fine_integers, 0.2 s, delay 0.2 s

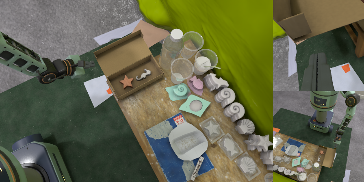R 492 327 28, 81 1 -59, -14 -97 -21, 0. Camera 463 -105 903, 14 25 -96, 88 -48 0
49212,32653,2788,-26784,3294,-13540,0

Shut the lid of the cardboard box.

52156,32738,3043,-26680,3330,-13567,115
